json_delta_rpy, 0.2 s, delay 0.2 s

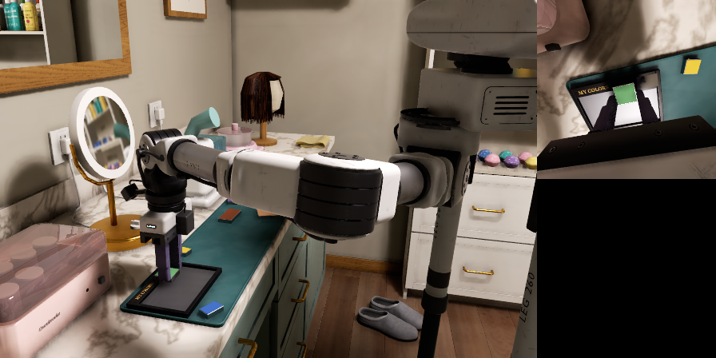R 711 -22 34, 1 0 -100, -35 -94 0, 35. Camera 612 737 444, -10 -95 -30, -99 10 1

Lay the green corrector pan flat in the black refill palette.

{"arm": {"position": {"x": 0.3, "y": -0.4, "z": -1.3}, "grip": 0.29}}
